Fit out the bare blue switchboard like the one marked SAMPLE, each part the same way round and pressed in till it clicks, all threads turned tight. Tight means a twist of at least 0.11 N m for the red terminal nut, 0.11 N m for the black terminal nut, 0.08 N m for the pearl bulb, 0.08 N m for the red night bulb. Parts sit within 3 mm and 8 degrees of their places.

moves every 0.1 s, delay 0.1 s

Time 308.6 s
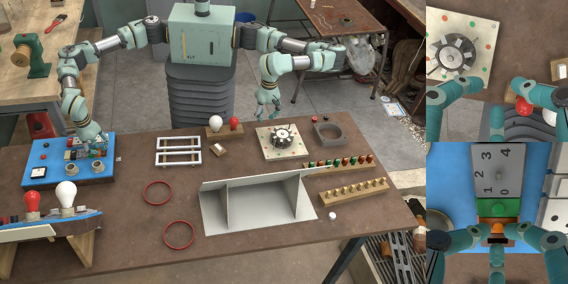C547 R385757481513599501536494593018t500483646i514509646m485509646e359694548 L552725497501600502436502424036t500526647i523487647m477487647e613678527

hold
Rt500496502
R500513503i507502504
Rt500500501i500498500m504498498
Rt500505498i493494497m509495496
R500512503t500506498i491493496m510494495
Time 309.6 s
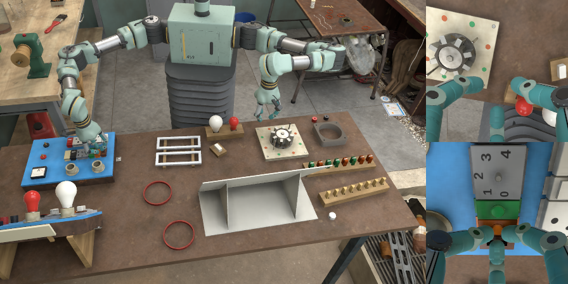C547 R386757481513599502533493594030t500477645i519512646m480512647e359694547 L552725497501600502436502424036t500526647i523487647m477487647e613678527

R552479504499490503500t500473499i531517498
R568484505498490503500t500489499i511506499
R578491505499489503500t500497499i501501499
R583496505499489503500t500501500i496498500
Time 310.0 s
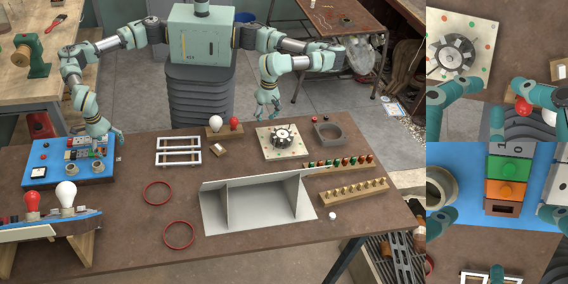C547 R401752481509600502524496597099t500442647i552530646m452528647e363691541 L552725497501600502436502423036t500526647i523487647m477487647e613678527

R585497505499489503500
R585498505499489503500t500501500
R585498506499489503500
R585498506499489503500
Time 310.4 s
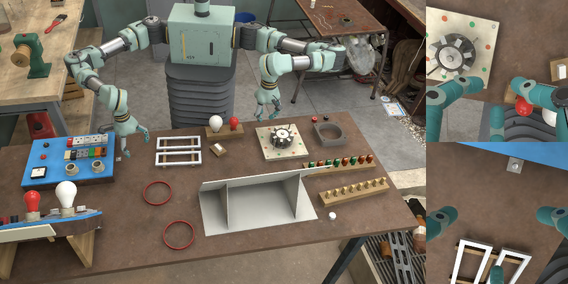C547 R427752482506600502512497599096t500444646i549528646m452528647e375691529 L552725497501600502436502424036t500526647i523487647m477487647e613678527

R584499506499489503500
R582500505499490502500
R573507505499491502500
R561515505499492502500
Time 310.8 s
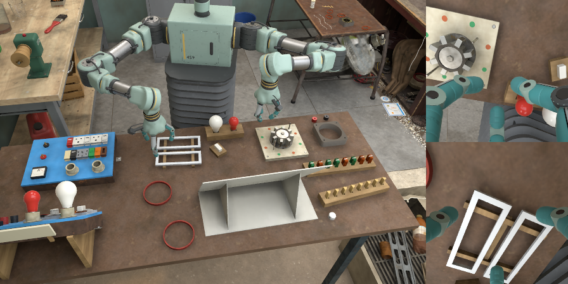C547 R453752483502600502501498600096t500444646i549528646m452528647e393691517 L552725497501600502436502424036t500526647i523487647m477487647e613678527

R541523504
R522526503
R509520502
hold
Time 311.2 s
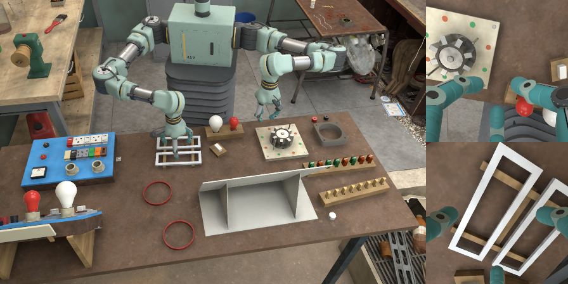C547 R466758484500600502495498600096t500444646i549528646m452528647e402696513 L552725497501600502436502424036t500526647i523487647m477487647e613678527

R500504502
hold
hold
hold
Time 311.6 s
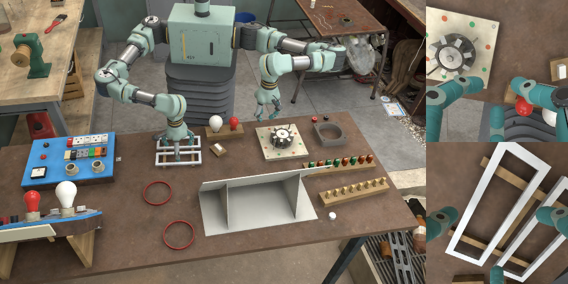C547 R466761484500600501495499600096t500444646i549528646m452528647e402697513 L552725497501600502436502424036t500526647i523487647m477487647e613678527

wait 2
R498499501
hold
R498499501
hold
